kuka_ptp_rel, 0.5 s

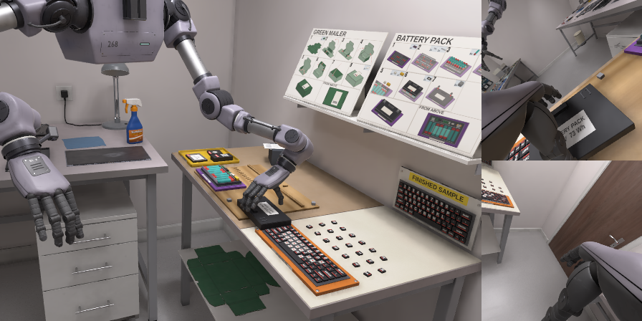R joints -31 73 116 36 -39 43, 419 -479 215, 0 0 -100, 100 0 0, 96, tips 15 -12 123, 26 105 124, 5 106 125, -16 106 122, -40 102 103. L joints 32 0 52 34 -104 -121, 480 189 46, 0 -4 -100, 54 84 -3, 96, tips 16 19 119, 27 -113 120, 5 -113 121, -17 -113 118, -41 -108 98. Torso joints 636. Base. Camera 1080 -854 593, -53 79 -32, 82 57 6

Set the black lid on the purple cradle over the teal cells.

L: PTP_REL {A1 2.48, A2 -0.08, A3 -8.05, A4 -0.67, A5 4.69, A6 -3.07}
